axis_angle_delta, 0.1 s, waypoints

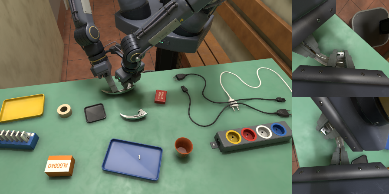R 518 25 833, 14 51 -85, 73 52 43, 3. L 457 53 817, -11 -21 -97, -96 29 5, 19. Camera 935 382 1436, -57 -29 -77, -48 88 2

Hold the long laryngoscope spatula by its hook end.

right position: -0.1 0.2 0.0; rotation: -0.94 -0.30 0.16 0.7; gripper: 0.0
left position: 0.0 0.0 -0.1; rotation: 0.39 0.87 -0.30 0.2; gripper: 0.0
